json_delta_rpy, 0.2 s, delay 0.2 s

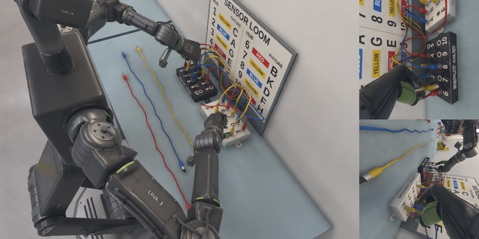R 467 -166 90, 77 -2 -64, -1 100 -4, 12, tips 15 28 124, 15 66 125, 6 43 74, -10 41 66, -22 39 60. L 518 224 97, 28 50 -82, -77 63 12, 5, tips 15 -33 124, 15 -62 126, 6 -44 75, -10 -40 66, -21 -39 59. Base. Camera 76 -614 896, 26 55 -79, 91 -42 0

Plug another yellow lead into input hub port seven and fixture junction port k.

{"left": {"position": {"x": 0.0, "y": 1.4, "z": -0.5}, "grip": 0.04, "index": {"index_x": 0.0, "index_y": 0.2, "index_z": -1.0}}}
